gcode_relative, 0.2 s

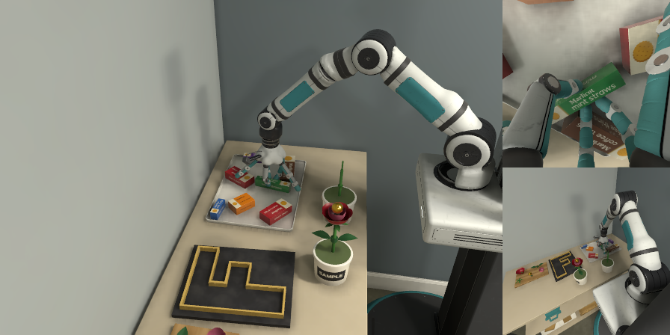R 636 -153 36, 1 0 -100, -16 -99 0, 27, tips 0 -22 147, 113 -37 129, 13 17 147, -12 17 147, -113 -36 129. Base. Camera 383 1136 1001, 20 -80 -57, -97 -22 -3

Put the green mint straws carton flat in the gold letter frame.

G91 G1 X0.0 Y0.0 Z0.0 A0.0 B0.0 C0.0 S10.5
M100 (middle) -0.8 -1.3 0.1
M100 (ring) 1.3 -0.7 0.3
M100 (little) 1.0 0.0 1.0
